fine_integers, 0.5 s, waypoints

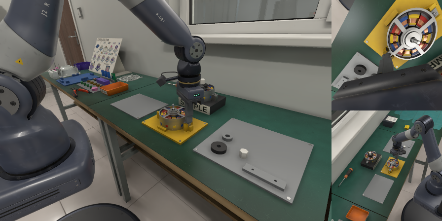R 486 -69 54, 0 0 -100, 26 96 0, 0. Base. Camera 174 -464 343, 44 78 -45, 85 -52 -6
48595,-6869,5383,-4193,-31116,7,0,0,0,0

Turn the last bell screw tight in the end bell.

49421,-6570,5340,13407,-28380,13,0,-5,-5,-1
